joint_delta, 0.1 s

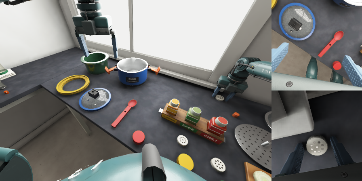R joints 94 43 -115 48 -72 76 -153, 582 -433 14, 0 1 -100, -43 -90 -1, 54. L joints 129 35 -110 84 -60 97 -135, 484 193 280, 0 0 -100, 0 -100 0, 110. Torso joints 307. Base. Camera 112 10 441, 73 9 -67, 12 -99 0

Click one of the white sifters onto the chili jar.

R500500500500500500500476 B500500500
